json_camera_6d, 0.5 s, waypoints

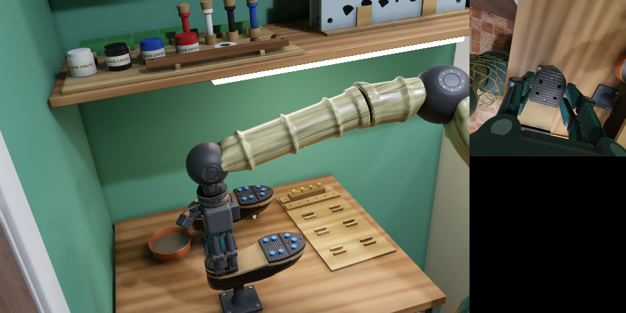R -28 218 958, 11 88 46, -26 -42 87, 58. Base. Camera 792, -10 -88 -46
{"arm": {"position": [-0.028, 0.218, 0.958], "rotation": [-0.960, 0.212, -0.183, -0.260, -0.424, 0.868], "gripper": 0.058}, "base": [0.000, 0.000, 0.000]}

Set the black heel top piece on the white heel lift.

{"arm": {"position": [-0.029, 0.219, 0.959], "rotation": [-0.962, 0.209, -0.176, -0.252, -0.427, 0.868], "gripper": 0.070}, "base": [0.000, 0.000, 0.000]}
